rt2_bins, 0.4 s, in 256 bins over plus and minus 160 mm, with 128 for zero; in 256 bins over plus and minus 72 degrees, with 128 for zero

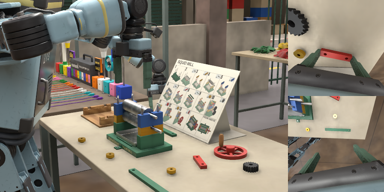R 397 -357 315, -1 0 -100, 70 -71 0, 106. L 521 456 16, 7 -24 -97, 97 25 1, 92. Base. Camera 421 -1522 544, 1 97 -23, 100 -1 -2

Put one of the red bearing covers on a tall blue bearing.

0 128 128 128 128 128 128 10 124 125 149 128 129 129 66 128 128 128
